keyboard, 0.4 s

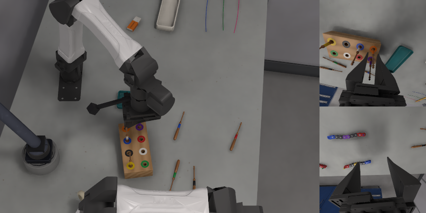R 92 1248 404, -3 100 1, -2 -1 100, 75. L -72 1296 775, 0 100 0, -14 0 99, 24. Camera 1375, 2 84 54, 100 -2 0

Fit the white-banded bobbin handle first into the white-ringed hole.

L> d2 r58 s5
